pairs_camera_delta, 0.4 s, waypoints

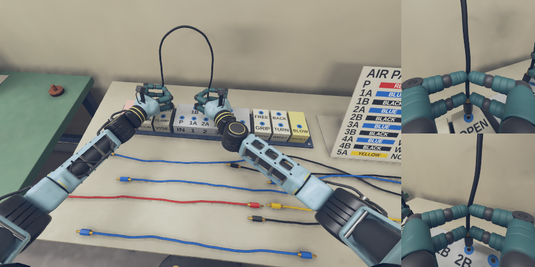R 22 -146 699, -33 -70 63, 94 -24 23, 0, tips 19 -6 109, 19 8 110, -19 8 109, -19 -9 110. L -124 -156 706, 51 -66 56, 86 44 -26, 0, tips 19 7 109, 19 -9 109, -19 -9 109, -19 9 110. Base. Head 0 54. Camera 611, 0 -58 -81

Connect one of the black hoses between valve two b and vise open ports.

R: position x=+0 y=+10 z=+13 thumb thumb_x=+0 thumb_y=+3 thumb_z=-1 index index_x=+0 index_y=-4 index_z=-4 middle middle_x=+0 middle_y=-4 middle_z=-2 ring ring_x=+0 ring_y=+5 ring_z=-3 | L: position x=+0 y=+10 z=+13 rotation rx=+0.1 ry=-0.2 rz=+0.0 thumb thumb_x=+0 thumb_y=-4 thumb_z=-3 index index_x=+0 index_y=+5 index_z=-3 middle middle_x=+0 middle_y=+5 middle_z=-3 ring ring_x=+0 ring_y=-6 ring_z=-4 | base forward=+1 left=+0 turn_left=+0.0
